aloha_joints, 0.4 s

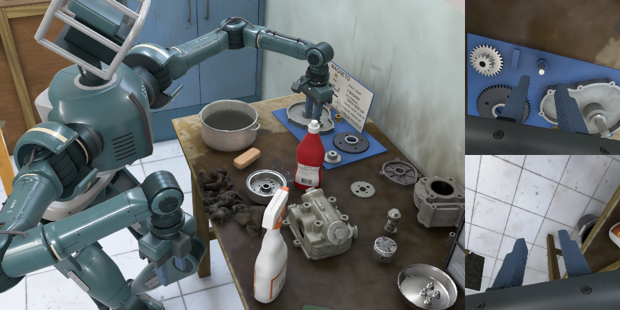R joints 111 69 -93 114 -77 102 -119, 388 -315 178, 1 0 -100, 25 97 0, 40. L joints 102 68 -99 86 95 -93 66, 472 436 107, 0 -1 -100, -75 66 -1, 32. Torso joints 252. Base. Camera 762 -902 1001, -30 73 -61, 92 38 0
[1.785, 1.191, -1.725, 1.500, 1.659, -1.622, 1.153, 0.29, 1.934, 1.211, -1.616, 1.994, -1.339, 1.779, -2.081, 0.36, 0.252, 0.000, 0.000, 0.000]

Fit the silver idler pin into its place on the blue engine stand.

[1.760, 1.192, -1.728, 1.509, 1.642, -1.592, 1.159, 0.29, 1.935, 1.210, -1.616, 1.993, -1.339, 1.780, -2.081, 0.36, 0.252, 0.000, 0.000, 0.000]
